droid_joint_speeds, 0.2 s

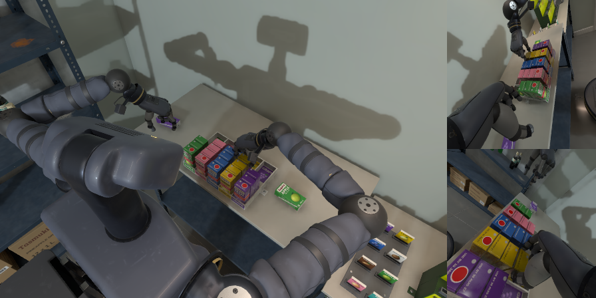R joints 90 21 -96 91 105 -49 -27, 498 60 104, 0 0 -100, 1 100 0, 28, tips 14 17 124, 15 75 126, 7 45 65, -10 42 58, -21 41 52. L joints 111 99 -101 127 106 -65 -21, 380 337 180, 0 0 -100, -67 74 0, 37, tips 15 -11 124, 15 -83 125, 6 -43 74, -10 -40 66, -22 -39 59. Torso joints 716. Camera -4 -269 877, 49 42 -77, 64 -77 -1

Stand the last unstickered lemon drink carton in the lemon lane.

[-0.03, -0.01, 0.00, -0.03, -0.01, 0.01, -0.02, 0.68, -0.001, -0.025, 0.002, 0.001, 0.024, -0.001, 0.000, 0.000, 0.000, 0.000, 0.000, 0.000, 0.000, 0.000, 0.000, 0.00, 0.00, 0.00, -0.01, 0.00, 0.00, -0.01, 0.62, 0.000, 0.000, 0.000, 0.000, 0.000, 0.000, 0.000, 0.000, 0.000, 0.000, 0.000, 0.000, 0.000, 0.000, 0.000, 0.000]
